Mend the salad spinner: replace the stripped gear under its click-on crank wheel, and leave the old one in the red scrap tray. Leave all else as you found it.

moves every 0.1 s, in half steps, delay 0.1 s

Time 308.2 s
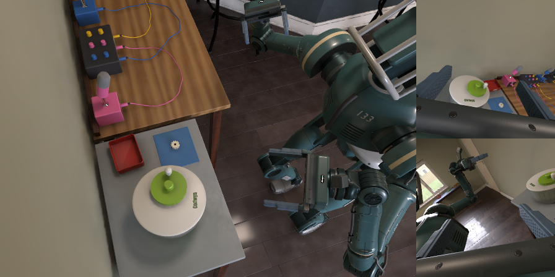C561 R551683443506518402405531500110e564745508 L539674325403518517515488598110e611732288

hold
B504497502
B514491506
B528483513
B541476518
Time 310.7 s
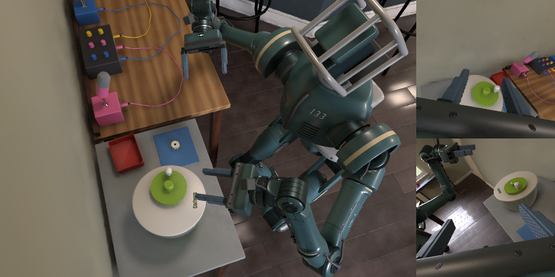C561 R503698412503540408404525507110e516732510 L500692327412538527528497596048e583734292

R472540432518510505500e464450488 L474542520490518487500
R471542430518512505500e442492443 L472546521491520484500
R469544422518512505500e429512415 L469550523490520483500
R468546414520512506500e429510405 L467552524488520483500
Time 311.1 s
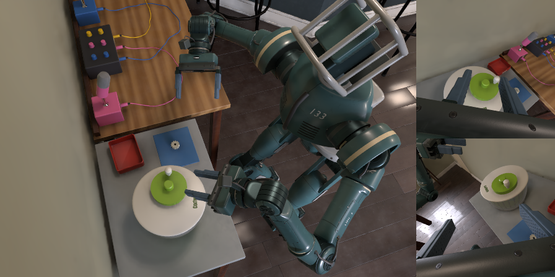C561 R497707397495552414404520517110e506727501 L494702332421550536541500591048e580733294

R467550412522512505500e436508395 L468556525488522483500
R466552410524512505500 L466556526488522483500
R466552410525514506500 L468558525487522482500
R466552410523514507500 L468558525486524482500
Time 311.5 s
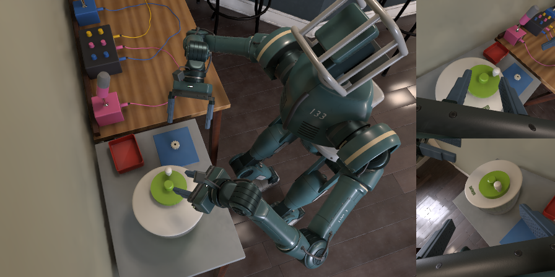C561 R490717379486565425405512528110e494728479 L487714337434562542555502583048e574732298

R467550412522512505500 L468556525486524482500
R470546419520512506500 L469554525488522483500
R473540429518510505500 L470550522489520485500
R478530442515508504500 L475542518490516487500
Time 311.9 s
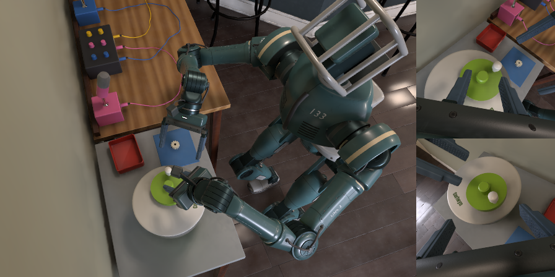C561 R484727362478574436407503537110e490727460 L480725342450573546568501573048e567729303

R483522457511506504500 L481532515493512490500
R492512477505504502500 L490518507497506493500
R497504493 L496506502499502498500
hold
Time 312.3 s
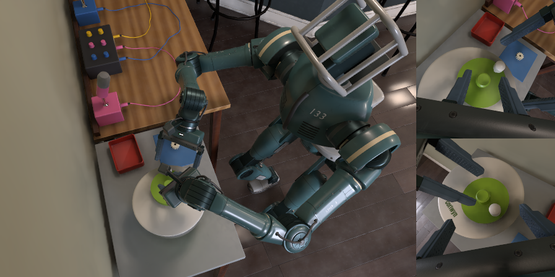C561 R482730356475577441408500540110e490726453 L478729344457577546573500569048e563727306

hold
R497516493 L495512504
R495532485 L491528510
R494548481 L490542511e499526512
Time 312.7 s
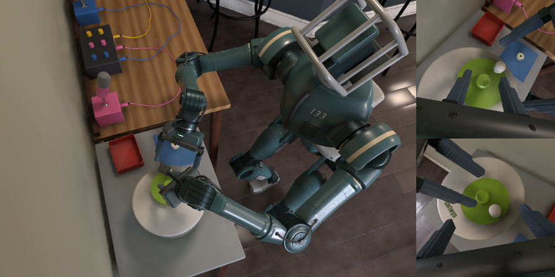C561 R482733355475577441408500540110e490728453 L477732345456577546572500569048e563728307

R494554481 L493546508
R496550486 L496542506
R499540492 L499532503
R499530498
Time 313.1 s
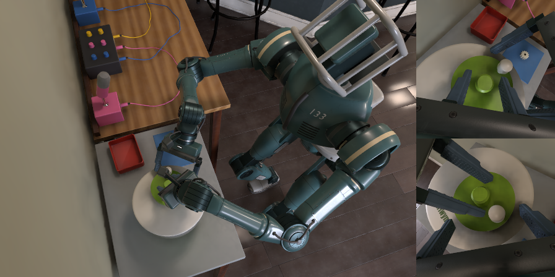C561 R481743352475577441408500540110e492733452 L476740346456577546572500569048e564733308

R500528500 L500506500500500500460
R501530502 L500500500500500500460
R501538502 L499502498499500498460
R501540502 L499502498500500500463
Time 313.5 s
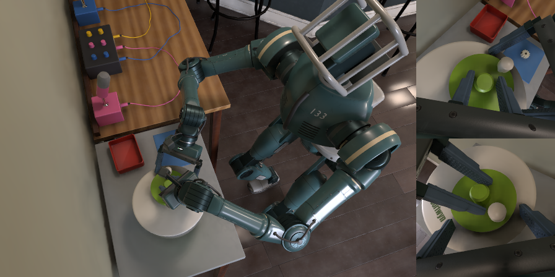C561 R481744352473574438408500539110e492734454 L476741346456577546572500569030e564733308

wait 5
R498542501 L500498500
R498544501 L500494500
L500490500
L500484500
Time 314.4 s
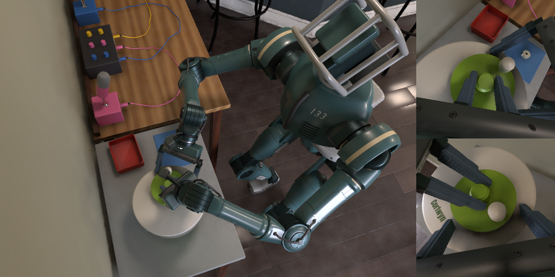C561 R481744352473574438408500539110e492735454 L476741346456577546572500569029e565734308

L500478500
L501472502
L501464502
L501456502
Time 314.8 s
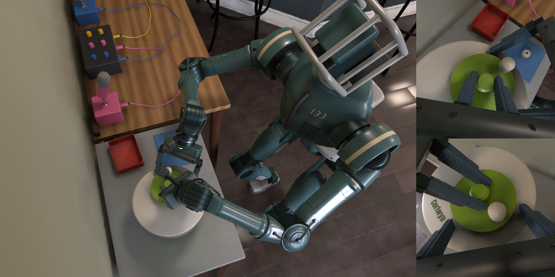C561 R481744352473574438408500539110e492735454 L476737346456577546572501569029e564732308

R500538500 L500452500
R500532500 L497462493
R500520500 L509462472
R500506500 L526468447
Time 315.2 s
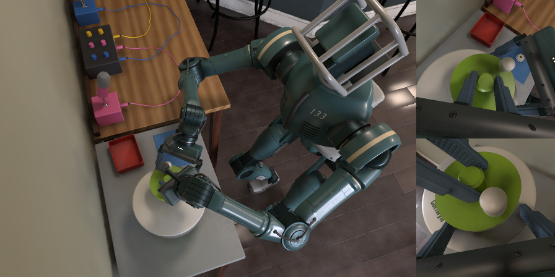C561 R481744352474575439408500539110e492734454 L477729344456577546572500569029e563727307

R500484500 L539480421
R500464500503502497460 L548490406e541506460
R500450500502500499460 L553498402
R500458500500500500460 L553500402
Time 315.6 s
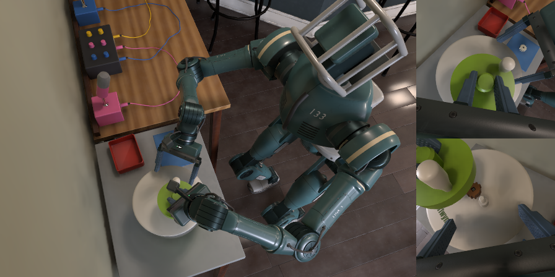C561 R481738352474577441408500540097e491730451 L486727326456577546572500569029e571728298

R500474500500500500460 L548498411
R500490500500500500460 L544498421
R500500500500500500467 L533498437
L524500452
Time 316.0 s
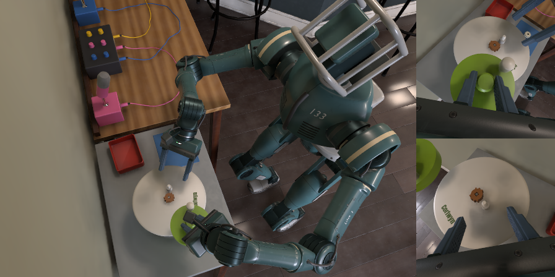C561 R481735352475577441408500540061e490728450 L496726309456577546572500569029e580727292

L513500475
hold
hold
hold
R496504482502506499500
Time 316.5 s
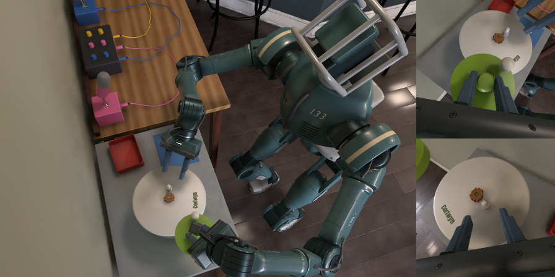C561 R481735352474577441408500540046e490728450 L497726306456577546572500569029e582727290

R490508463504512498500
R488512444505518498500
R485514437505520498500
R486520440505520498500
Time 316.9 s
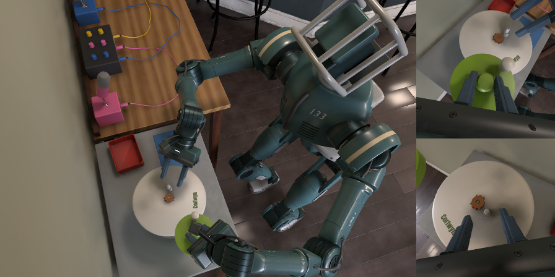C561 R479737343470579446412500548046e492726439 L497726306456577546572500569029e582727290

R490524452504516498500
R494528472502510499500
R497528488
R499518498
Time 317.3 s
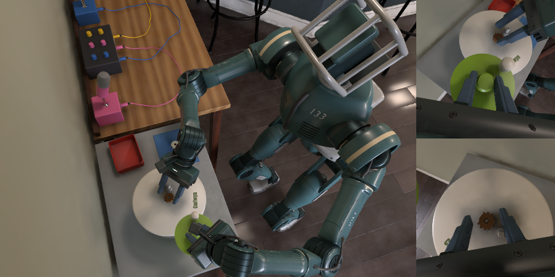C561 R477742335466580451417500556046e494727431 L497726306456577546572500569029e582727290

hold
hold
R500500500500500500460
R500500500500500500460
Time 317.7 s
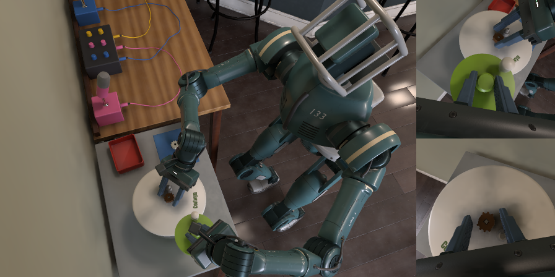C561 R477743335466580451417500556045e494727432 L497726306456577546572500569029e582727291

R500500500500500500460
hold
hold
hold
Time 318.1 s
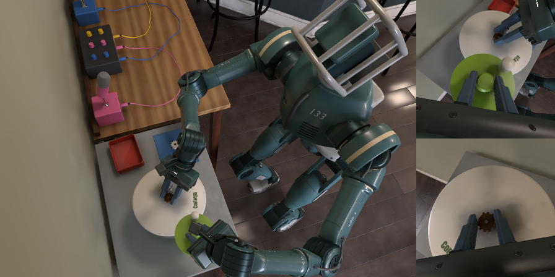C561 R477743335466580451417500556029e494727432 L497726306456577546572500569029e582727291

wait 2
R500486500
R498470501
R494452507
R484450518500502500500
R461462544498506501500
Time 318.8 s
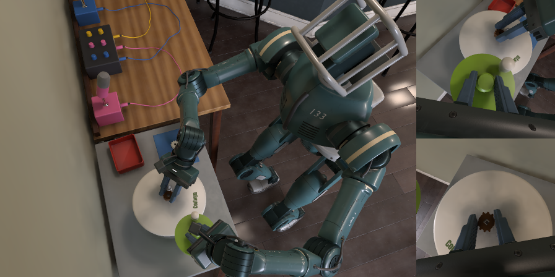C561 R476736335466580451417500556029e493723432 L497726306456577546572500569029e582727290

R440484566498510501500
R429496580498512501500
R427502581500512500500
R427514581500512500500
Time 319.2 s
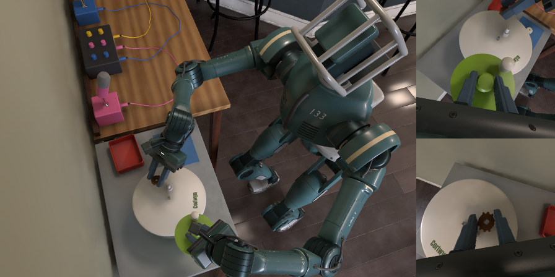C561 R464733349462579452422500562029e490723444 L497726306456577546572500569029e582727291

R430528579500512500500
R432542574499512503500
R435552571499512503500
R439562569499514503500
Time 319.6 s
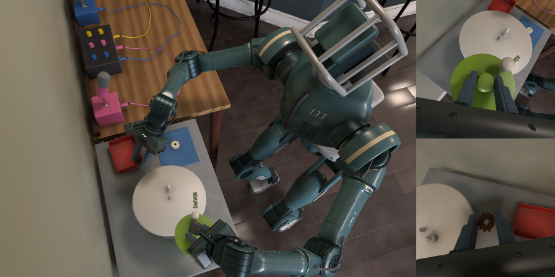C561 R449739365458579455427500569029e490727458 L497726306456577546572500569029e582727290

R441564568500514500500
R442564566500514500500
R443564563498512501500
R451574557499510503500
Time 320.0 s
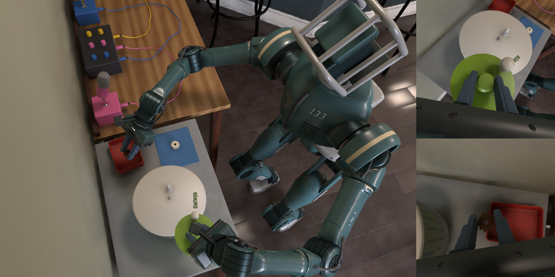C561 R435754380453578459435500576029e492732467 L497726306456577546572500569029e582727290

R460580547501508502500
R476580528
R489570514
R498556505
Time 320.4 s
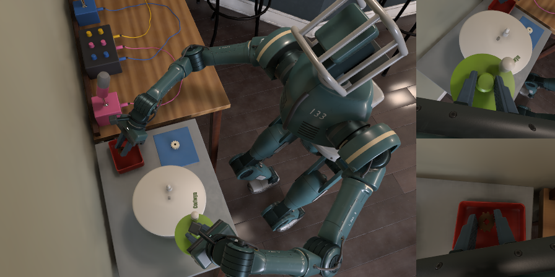C561 R429768386451578461438500578029e495737471 L497726306456577546572500569029e582727290

R500538500
R502520499
R500506500
R500502500
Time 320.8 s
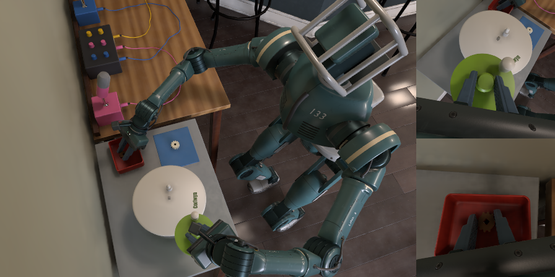C561 R429775387451578461438500578029e496739471 L497726306456577546572500569029e582727290

hold
R500502500500500500518
hold
hold
hold
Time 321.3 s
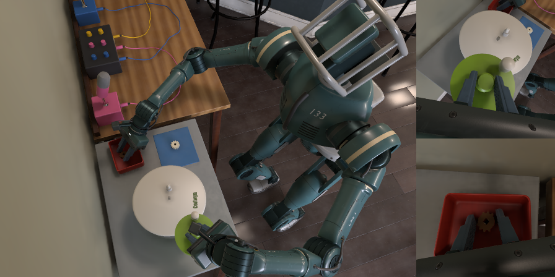C561 R429775387451578461438500578047e496739471 L497726306456577546572500569029e582727291

R500496500
R500480500
R502460499
R514444502
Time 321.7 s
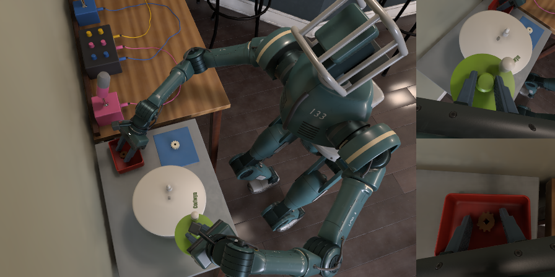C561 R429773387451578461438500578047e496738472 L497726306456577546572500569029e582727291

R532440508
R562458516499494498500
R586480521501488497500
R600498523503486497500
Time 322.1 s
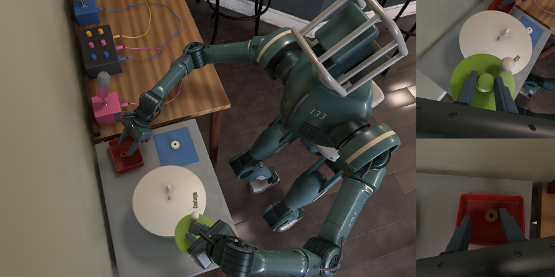C561 R438763389452578460435500576047e497735479 L497726306456577546572500569029e582727291

R603500524501486497500
R603504524501484497500
R600506523503484497500
R590514521503488497500
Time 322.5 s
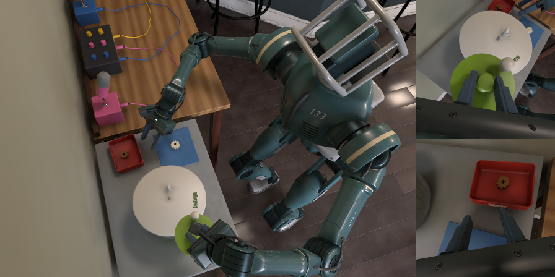C561 R461763395458580456427500568047e502734491 L497726306456577546572500569029e582727291

R575522517501492497500
R556526512499494498500
R539524509500494500500
R520516506
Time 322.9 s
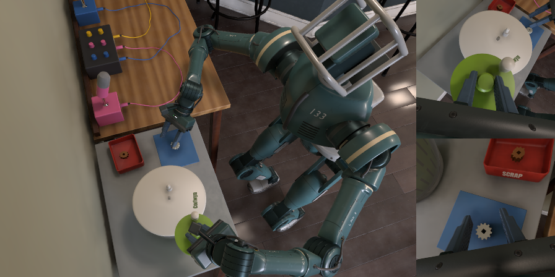C561 R473767398461580454424500565047e506734497 L497726306456577546572500569029e582727291

hold
hold
R500500500
R502502499
R505514498
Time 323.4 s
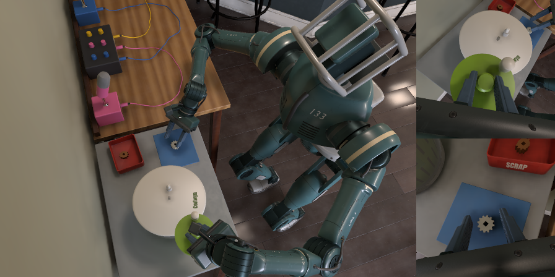C561 R475768398461580454423500564047e506734498 L497726306456577546572500569029e582727290

R507528497
R505534498500502500500
R502530499
R502518499
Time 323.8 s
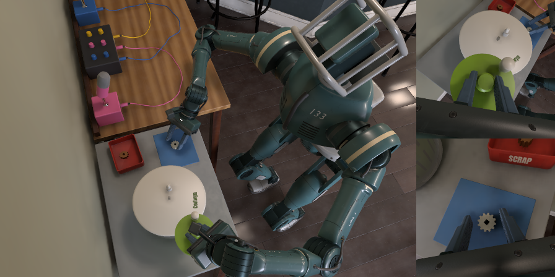C561 R476774398461580454424500565047e507737497 L497726306456577546572500569029e582727290

hold
hold
R498500501500500500460
R498500501500500500460
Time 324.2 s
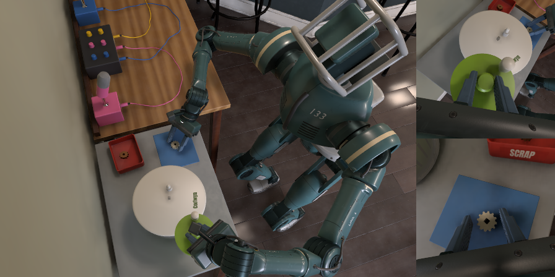C561 R476775398461580454424500565041e507737497 L497726306456577546572500569029e582727290

R498500501502500499460
R500500500502500499463
R500500500500500500500
hold
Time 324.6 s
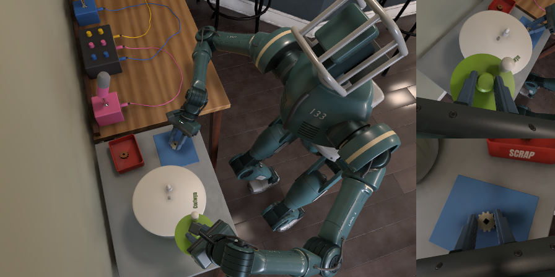C561 R476775398461580455424500565029e507737497 L497726306456577546572500569029e582727290

hold
hold
R500480500
R501456497
R501434493
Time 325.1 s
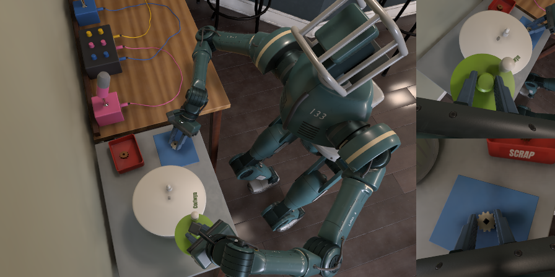C561 R476771398461580455424500565029e506736497 L497726306456577546572500569029e582727291

R501422482
R499416463500498500500
R501416443499496498500
R501422429499496498500
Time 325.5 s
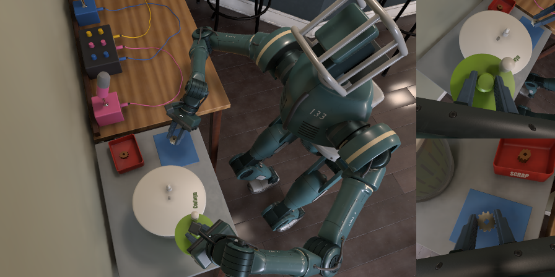C561 R476757393462580454423500564029e500734488 L497726306456577546572500569029e582727291

R500426421500496500500
R501428419500496500500
R500432417500496500500
R500440412498496501500
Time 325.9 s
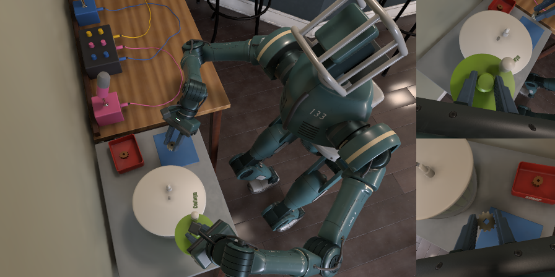C561 R476741377464581453421500562029e492730467 L497726306456577546572500569029e582727291

R501452405498494501500
R502470401
R500486397501496502500
R499496395499496503500
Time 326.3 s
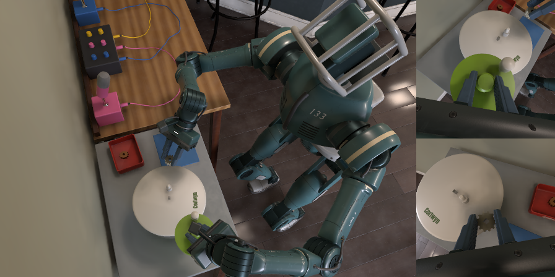C561 R477733357465580452420500559029e490725446 L497726306456577546572500569029e582727291

R501502399498496501500
R500512417498496501500
R501520438
R501530467
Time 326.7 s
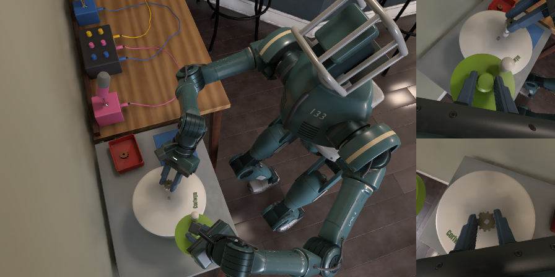C561 R477734336466580451418500557029e493723431 L497726306456577546572500569029e582727290

R500530489
R497522499
hold
hold
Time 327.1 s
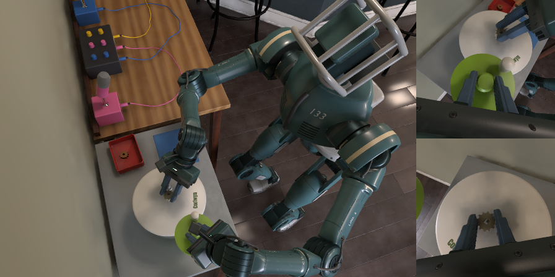C561 R477739335466580451418500557029e493725431 L497726306456577546572500569029e582727291

hold
R500504500
R500510500
R500514500
R498516501
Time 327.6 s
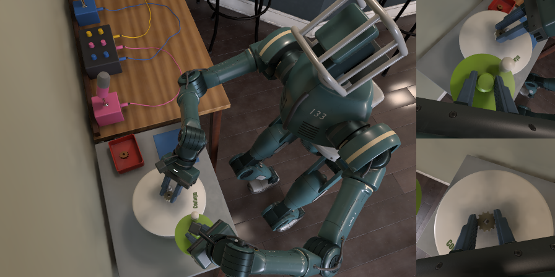C561 R477740335466580451418500557029e493726431 L497726306456577546572500569029e582727290

R500516500
R501514502
R501508502
hold
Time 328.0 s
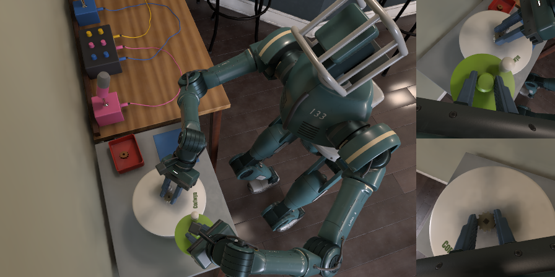C561 R477743335466580451418500557029e494727432 L497726306456577546572500569029e582727290

hold
hold
R500500500500500500518
hold
hold
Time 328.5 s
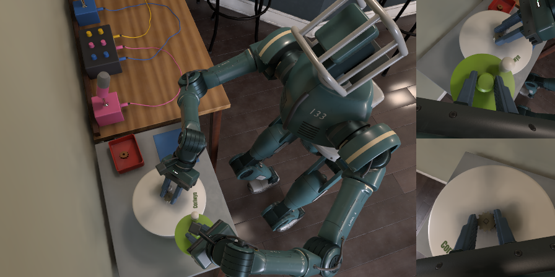C561 R477743335466580451418500557036e494728432 L497726306456577546572500569029e582727291

hold
hold
hold
R502488499
R502466499
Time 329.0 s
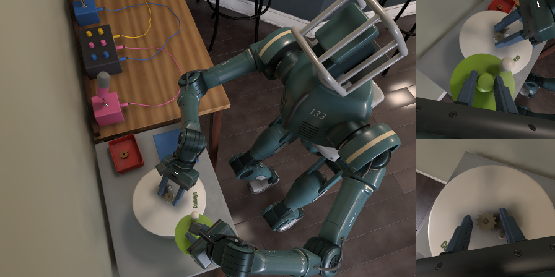C561 R477742335466580451418500557046e494727432 L497726306456577546572500569029e582727291

R506444508 L494500511
R518434525502500499500 L482502534
R533440549503500497500 L470504560
R550456572503500497500 L460506577
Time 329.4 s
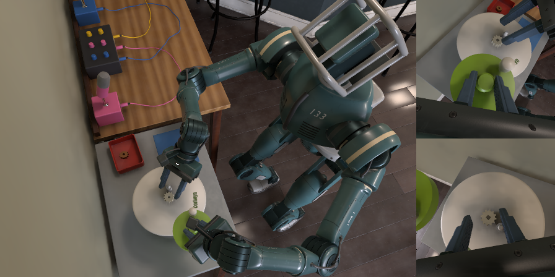C561 R481731340466581451418500557046e492721433 L494727313456577546572500569029e579727292

R561468587504500498500 L453506587
R565472591504500498500 L449506593e451504542
R562474589503500497500e487472559 L450506595e449504547
R556476580503502497500e486452561 L450506595500500500500
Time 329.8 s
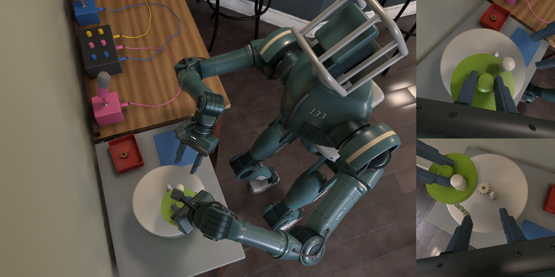C561 R494723360467582453418500557046e489719444 L482728334456577546573500569029e569728301

R546480569503502497500e489446560 L456512583
R537484554503500497500e495450548 L466522566
R524490533e499464531 L479530540
R513498514 L490534517
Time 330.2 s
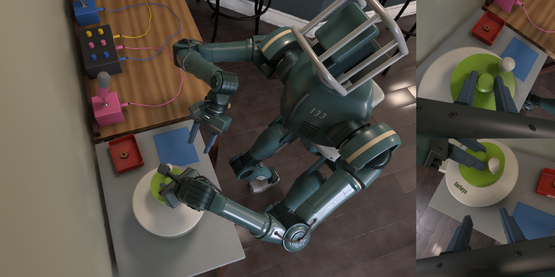C561 R501721370468583454418500557046e487710454 L476733346456577546573500569029e563728308

R503502503502500499500 L497528503
hold
hold
hold
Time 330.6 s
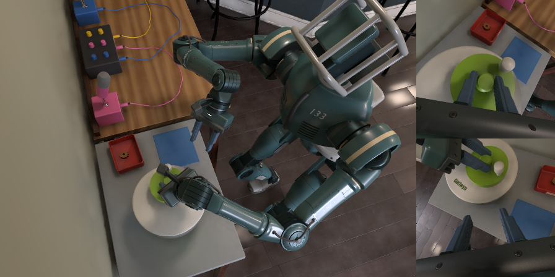C561 R501721370468583454418500557046e487709455 L476736346456577546573500569029e563731308

hold
hold
hold
L501500497
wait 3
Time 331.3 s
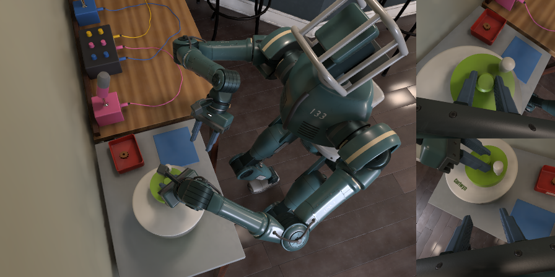C561 R501721370468583454418500557046e487709454 L476736346456577546573500569029e563731308

L501506502
L499512503
L499516503
L500518500
L500520500
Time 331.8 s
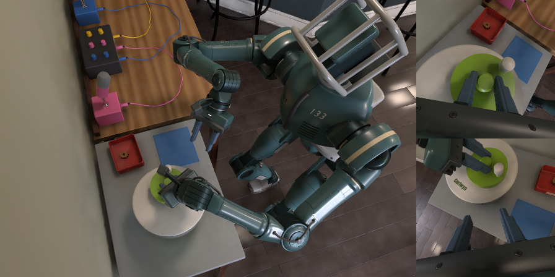C561 R501721370468583454418500557046e487709454 L476738346456577546573500569029e564732308

L500524500
L500522500
L500526500
L500536500
